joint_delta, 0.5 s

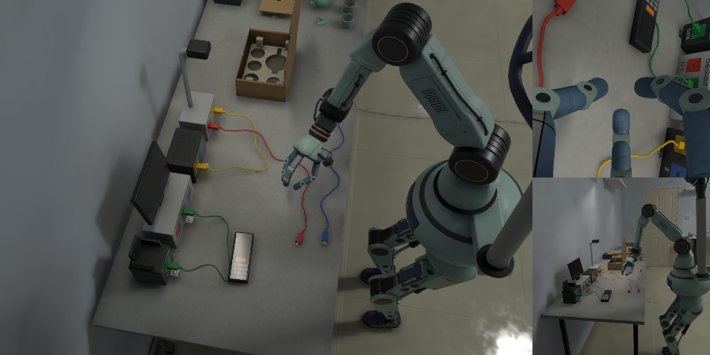R joints 26 33 127 -92 -53 78, 436 -11 113, 44 64 -63, 89 -23 39, 30, tips 0 -23 146, 20 11 147, -20 11 147. Torso joints 287. Base. Camera 446 743 1338, 4 -53 -85, -100 -9 1

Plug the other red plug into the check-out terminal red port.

R410558517471528401500i500500500m499500500
